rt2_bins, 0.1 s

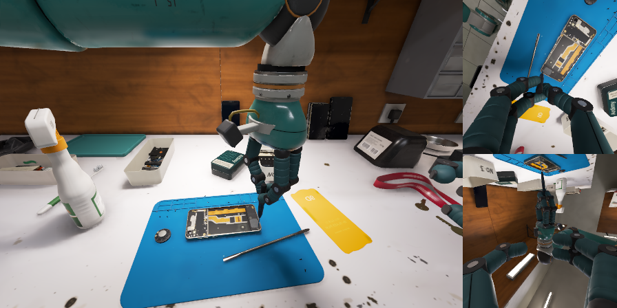R 338 -222 932, 50 87 0, -87 50 -1, 33, tips 0 -26 130, 12 25 131, -12 24 131. L 416 -59 862, 1 0 -100, 85 53 1, 0, tips 0 9 145, 12 -7 147, -12 4 143. Base. Head -1 29. Camera 198 -1 1047, 88 -1 -48, -1 -100 0

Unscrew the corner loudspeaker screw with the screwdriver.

0 128 128 128 128 128 128 187 128 128 128 128 128 128 128 128 128 128 128 128 128 127 150 255 128 128 128 128 128 128 128 128 128 128 128 128 128 128
